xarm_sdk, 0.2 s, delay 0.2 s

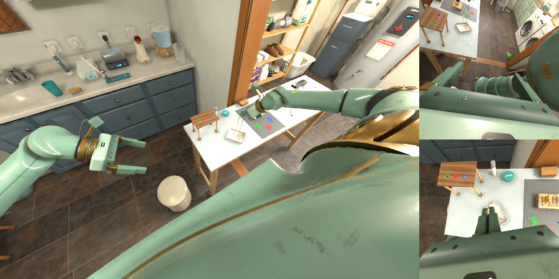R 436 -463 211, 57 15 -81, 25 -97 0, 4. L 381 39 330, -29 -76 -58, -95 19 24, 110. Camera 81 -38 739, 48 -30 -82, -52 -85 0
right.set_servo_cartesian([436.5, -463.1, 211.0, -179.8, -35.8, 14.4])
right.set_gripper_position(27)
left.set_servo_cartesian([380.7, 38.9, 330.3, 157.6, -51.1, -83.2])
left.set_gripper_position(850)

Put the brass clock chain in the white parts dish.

right.set_servo_cartesian([439.7, -459.7, 129.6, -179.8, -34.2, 14.2])
right.set_gripper_position(0)
left.set_servo_cartesian([380.6, 38.9, 330.2, 157.6, -51.2, -83.2])
